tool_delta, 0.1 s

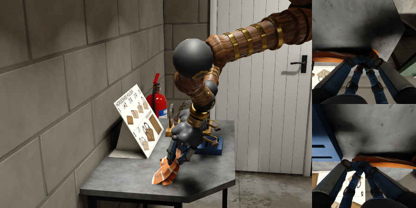R 100 605 1541, -40 91 8, -78 -29 -56, 3, tips 0 -14 179, 7 -2 183, -1 9 182, -14 1 180. L 60 603 1360, -40 91 9, 49 29 -82, 2, tips 0 11 181, 13 3 182, -1 -11 184, -13 -3 182. Base. Camera 682, -1 26 97, 100 3 0

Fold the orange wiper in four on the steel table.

R527474509502502500497t500506497i485502493m502487493r510499495 L526527509498502500498t500490495i485497492m501516492r515503492 B500500500
